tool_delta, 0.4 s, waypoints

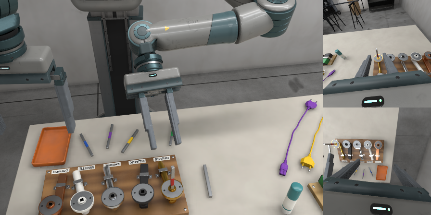R -253 406 424, 0 100 0, -100 0 -3, 128. L 5 489 457, 20 57 -80, -97 0 -25, 45. Camera 1456, -1 65 76, 100 1 0

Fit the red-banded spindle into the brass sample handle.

R500500500500500500500 L511500453501500500500
